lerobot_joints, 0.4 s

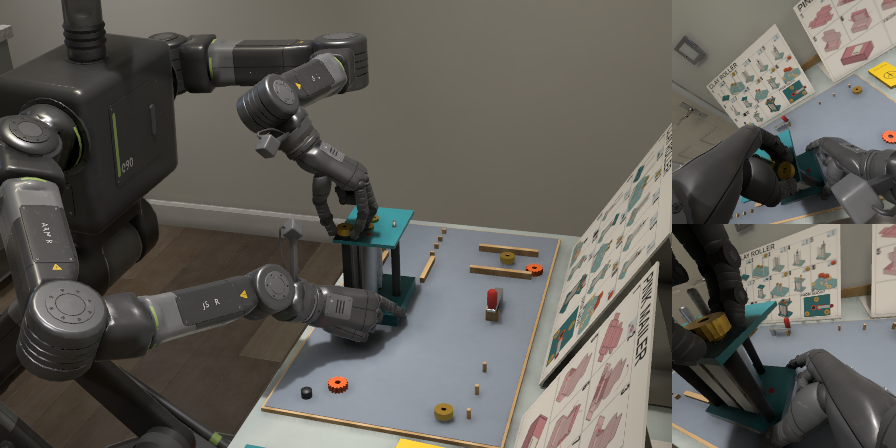R joints 65 49 -87 109 29 -24 105, 490 -48 26, -1 77 -64, 100 1 0, 67, tips 15 -8 124, 16 102 125, 6 45 63, -10 43 56, -22 42 51. L joints 96 9 -85 105 56 -104 100, 456 -45 169, 1 0 -100, -98 -18 -1, 20, tips 14 -29 125, 24 -63 125, 7 -64 126, -10 -40 66, -22 -39 59. Torso joints 250. Base. Camera 895 -1253 821, -31 84 -45, 94 32 -6
{"right_j1.pos": 64.5, "right_j2.pos": 49.0, "right_j3.pos": -87.2, "right_j4.pos": 108.9, "right_j5.pos": 28.7, "right_j6.pos": -23.9, "right_j7.pos": 104.9, "right_grip.pos": 69, "right_thumb_x.pos": 15.4, "right_thumb_y.pos": -8.3, "right_thumb_z.pos": 124.0, "right_index_x.pos": 15.7, "right_index_y.pos": 101.6, "right_index_z.pos": 124.7, "right_middle_x.pos": 6.2, "right_middle_y.pos": 45.1, "right_middle_z.pos": 62.8, "right_ring_x.pos": -9.8, "right_ring_y.pos": 42.6, "right_ring_z.pos": 55.8, "right_little_x.pos": -21.8, "right_little_y.pos": 42.1, "right_little_z.pos": 50.7, "left_j1.pos": 95.9, "left_j2.pos": 9.1, "left_j3.pos": -84.6, "left_j4.pos": 104.9, "left_j5.pos": 55.8, "left_j6.pos": -103.7, "left_j7.pos": 100.3, "left_grip.pos": 20, "left_thumb_x.pos": 14.4, "left_thumb_y.pos": -29.2, "left_thumb_z.pos": 124.8, "left_index_x.pos": 24.1, "left_index_y.pos": -63.3, "left_index_z.pos": 125.4, "left_middle_x.pos": 6.6, "left_middle_y.pos": -64.4, "left_middle_z.pos": 125.9, "left_ring_x.pos": -10.2, "left_ring_y.pos": -39.8, "left_ring_z.pos": 65.8, "left_little_x.pos": -21.5, "left_little_y.pos": -39.0, "left_little_z.pos": 59.2, "t1.pos": 249.7, "forward.pos": 0.0, "left.pos": 0.0, "turn_left.pos": 0.0}

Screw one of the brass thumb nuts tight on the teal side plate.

{"right_j1.pos": 64.5, "right_j2.pos": 49.0, "right_j3.pos": -87.3, "right_j4.pos": 108.7, "right_j5.pos": 28.7, "right_j6.pos": -23.7, "right_j7.pos": 104.9, "right_grip.pos": 54, "right_thumb_x.pos": 14.9, "right_thumb_y.pos": 17.7, "right_thumb_z.pos": 126.8, "right_index_x.pos": 16.0, "right_index_y.pos": 76.7, "right_index_z.pos": 128.4, "right_middle_x.pos": 6.3, "right_middle_y.pos": 44.3, "right_middle_z.pos": 63.5, "right_ring_x.pos": -10.0, "right_ring_y.pos": 42.9, "right_ring_z.pos": 55.8, "right_little_x.pos": -21.1, "right_little_y.pos": 41.3, "right_little_z.pos": 51.2, "left_j1.pos": 93.9, "left_j2.pos": 21.6, "left_j3.pos": -82.6, "left_j4.pos": 109.4, "left_j5.pos": 61.1, "left_j6.pos": -76.2, "left_j7.pos": 57.5, "left_grip.pos": 4, "left_thumb_x.pos": 15.6, "left_thumb_y.pos": -39.3, "left_thumb_z.pos": 121.3, "left_index_x.pos": 22.6, "left_index_y.pos": -60.0, "left_index_z.pos": 124.3, "left_middle_x.pos": 5.6, "left_middle_y.pos": -59.4, "left_middle_z.pos": 122.9, "left_ring_x.pos": -10.2, "left_ring_y.pos": -40.3, "left_ring_z.pos": 61.1, "left_little_x.pos": -20.6, "left_little_y.pos": -40.1, "left_little_z.pos": 54.6, "t1.pos": 250.0, "forward.pos": 0.1, "left.pos": -0.1, "turn_left.pos": 0.0}
